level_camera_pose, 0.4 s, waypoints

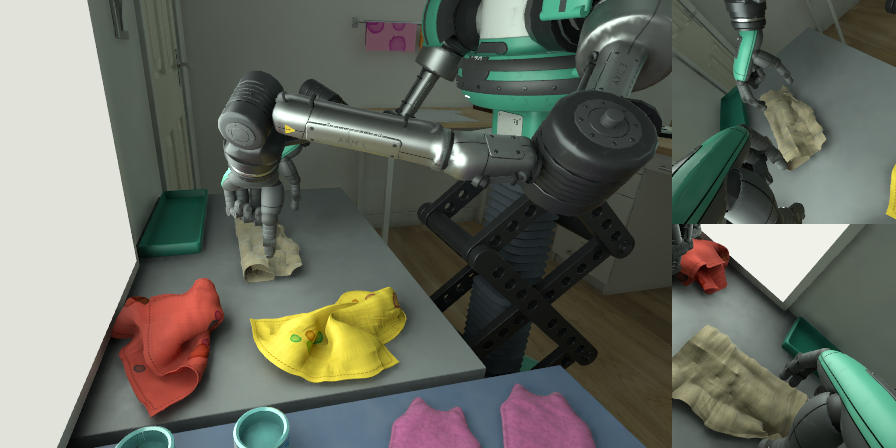R -115 283 749, 5 100 3, -96 5 -27, 69, tips 15 7 124, 23 91 125, 6 91 125, -10 40 66, -21 39 60. L -93 253 536, 1 100 0, 24 0 -97, 25, tips 15 -19 124, 15 -74 125, 6 -43 74, -10 -40 66, -21 -39 59. Base. Camera 1089, 1 39 92, 100 -2 0
R471571437505600503404505473069t500500500i500500500m500500500r500500500l500500500 L477563384501600500524500403025t500500500i500500500m500500500r500500500l500500500 B500500500

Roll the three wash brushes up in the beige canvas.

R475573437511599505404512473053t500506500i500491500m500491500r500500499l500500499 Ll499500499
